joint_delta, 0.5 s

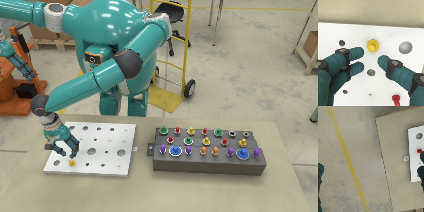R joints 95 94 -61 127 113 -95 -32, 340 -285 276, 0 0 -100, 0 100 0, 126, tips 0 -75 146, 12 74 147, -12 74 147. L joints 107 23 -98 69 -80 74 -14, 522 -6 80, 4 11 -99, 17 -98 -10, 18, tips 0 18 146, 12 -17 146, -12 -17 146. Torso joints 469. Base. Camera 960 456 830, -71 -17 -69, -23 97 0

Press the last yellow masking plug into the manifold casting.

R500500500500500500500500i500500500m500500500 L477480473482493465500492t500495500i500504500m500504500 B500500500
